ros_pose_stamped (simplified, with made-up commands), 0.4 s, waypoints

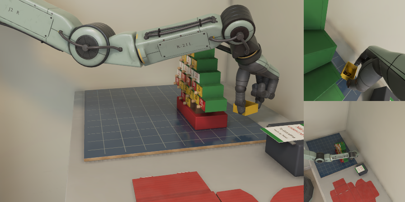R 828 -195 77, -3 8 -100, 93 37 0, 30, tips 20 23 149, 19 91 150, 8 53 82, -13 48 73. Base. Camera 375 -938 363, 22 93 -31, 97 -23 -1
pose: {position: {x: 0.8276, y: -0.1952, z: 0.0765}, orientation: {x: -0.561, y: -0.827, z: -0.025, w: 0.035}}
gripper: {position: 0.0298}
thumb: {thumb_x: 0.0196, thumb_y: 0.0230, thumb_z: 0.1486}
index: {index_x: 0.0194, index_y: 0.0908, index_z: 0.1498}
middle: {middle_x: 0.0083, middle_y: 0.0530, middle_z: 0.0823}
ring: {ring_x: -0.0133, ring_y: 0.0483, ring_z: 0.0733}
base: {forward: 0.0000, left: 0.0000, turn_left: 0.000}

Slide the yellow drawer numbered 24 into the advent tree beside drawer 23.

pose: {position: {x: 0.8131, y: -0.2010, z: 0.1525}, orientation: {x: -0.660, y: -0.750, z: -0.031, w: 0.033}}
gripper: {position: 0.0150}
thumb: {thumb_x: 0.0204, thumb_y: 0.0331, thumb_z: 0.1476}
index: {index_x: 0.0206, index_y: 0.0808, index_z: 0.1486}
middle: {middle_x: 0.0083, middle_y: 0.0530, middle_z: 0.0772}
ring: {ring_x: -0.0133, ring_y: 0.0495, ring_z: 0.0693}
